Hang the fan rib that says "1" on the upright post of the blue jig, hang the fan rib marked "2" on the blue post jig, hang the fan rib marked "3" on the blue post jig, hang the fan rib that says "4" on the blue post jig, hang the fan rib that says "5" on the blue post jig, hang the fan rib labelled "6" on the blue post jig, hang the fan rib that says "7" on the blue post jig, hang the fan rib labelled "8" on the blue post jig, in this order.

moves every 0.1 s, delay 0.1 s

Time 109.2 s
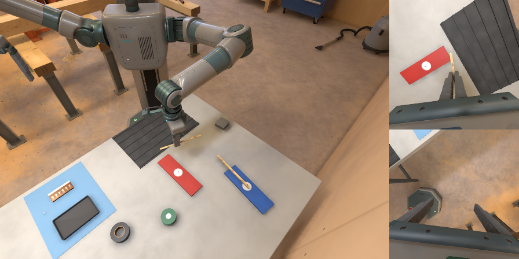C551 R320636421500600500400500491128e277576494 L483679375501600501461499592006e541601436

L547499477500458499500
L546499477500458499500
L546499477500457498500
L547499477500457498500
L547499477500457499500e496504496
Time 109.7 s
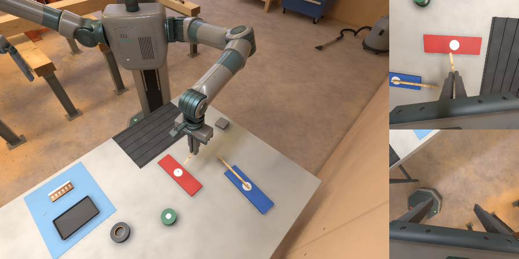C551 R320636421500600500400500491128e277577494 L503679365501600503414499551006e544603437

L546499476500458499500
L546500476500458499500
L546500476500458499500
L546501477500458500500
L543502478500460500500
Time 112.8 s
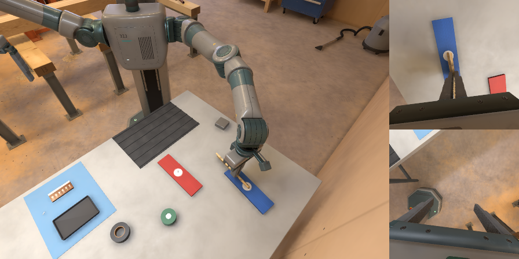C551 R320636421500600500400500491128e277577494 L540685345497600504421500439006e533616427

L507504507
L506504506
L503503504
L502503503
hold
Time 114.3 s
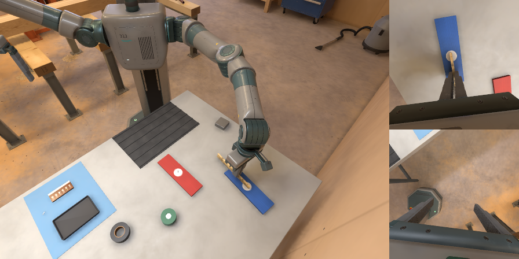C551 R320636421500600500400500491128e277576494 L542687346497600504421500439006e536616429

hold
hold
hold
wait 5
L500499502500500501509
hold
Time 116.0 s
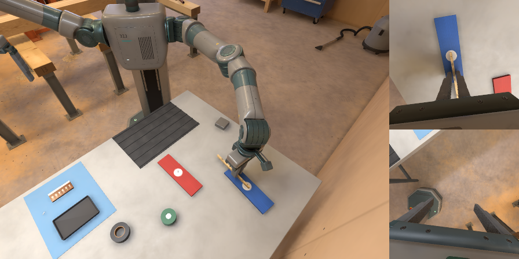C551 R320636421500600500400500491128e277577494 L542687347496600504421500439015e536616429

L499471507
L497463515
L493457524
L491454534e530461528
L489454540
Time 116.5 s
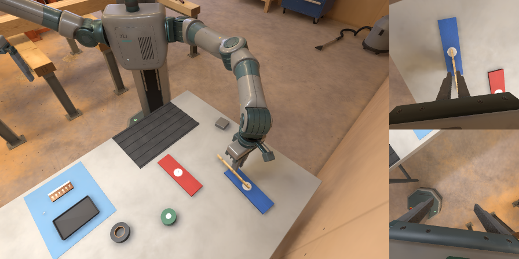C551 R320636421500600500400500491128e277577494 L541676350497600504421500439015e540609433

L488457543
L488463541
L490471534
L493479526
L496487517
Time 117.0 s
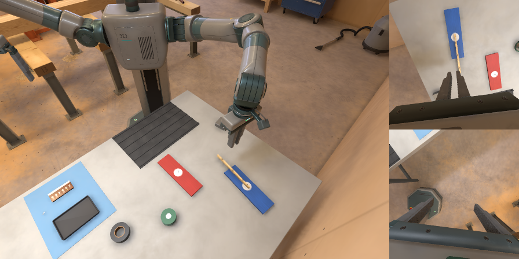C551 R320636421500600500400500491128e277576494 L536660364497600503421500439015e552595446

hold
hold
hold
hold
hold
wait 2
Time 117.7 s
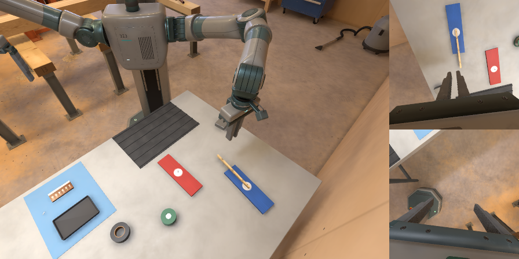C551 R320636421500600500400500491128e277576494 L535657368496600504421500439015e555593449

L500499500
hold
hold
hold
hold
hold
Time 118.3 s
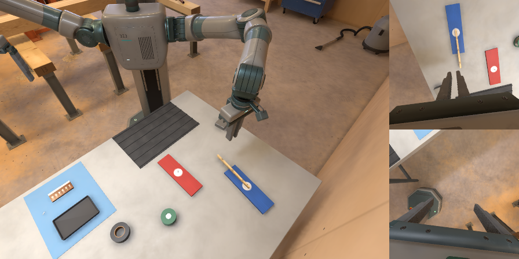C551 R320636421500600500400500491128e277576494 L535657368496600504421500439015e554593449

hold
hold
hold
hold
hold
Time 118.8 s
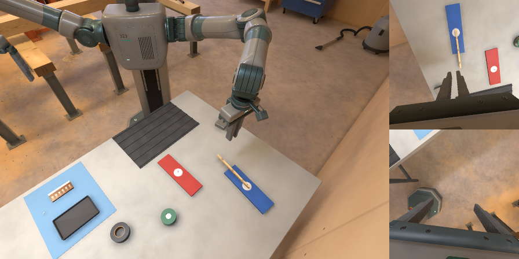C551 R320636421500600500400500491128e277576494 L535657368496600504421500439015e554593449

done
